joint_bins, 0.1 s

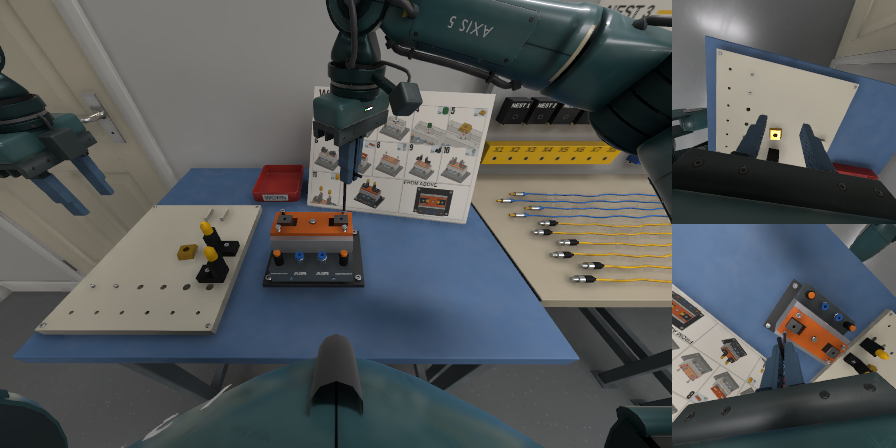R joints 110 17 -85 87 -72 100 -156, 442 -21 1051, 3 2 -100, -75 67 -1, 4. L joints 133 71 -119 96 104 -101 -67, 423 420 1016, 1 0 -100, 100 0 1, 46. Torso joints 312. Base. Head 0 43. Camera 112 0 1245, 73 0 -68, 0 -100 0

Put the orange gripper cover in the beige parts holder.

130 128 129 127 129 130 127 0 127 126 130 132 130 129 135 107 128 128 128 128 128 128
